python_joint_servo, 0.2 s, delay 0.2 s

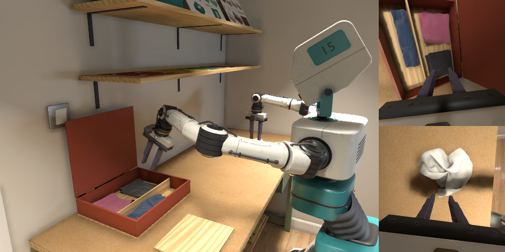R joints 99 51 -93 58 92 -97 -79, 554 -457 92, 0 -1 -100, -100 8 0, 43. L joints 111 47 -104 74 88 -74 -54, 652 361 152, 43 7 -90, 89 14 44, 38. Torso joints 255. Base. Camera -179 1092 596, 62 -75 -25, -77 -63 -1
right.servo_j([1.735, 0.896, -1.619, 1.014, 1.608, -1.694, -1.372])
right.gripper.move(0.043)
left.servo_j([1.931, 0.823, -1.820, 1.289, 1.540, -1.283, -0.941])
left.gripper.move(0.038)
torso.move(0.255)
base.move(0.000, 0.000, 0.000)

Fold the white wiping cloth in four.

right.servo_j([1.685, 0.885, -1.610, 0.985, 1.596, -1.650, -1.611])
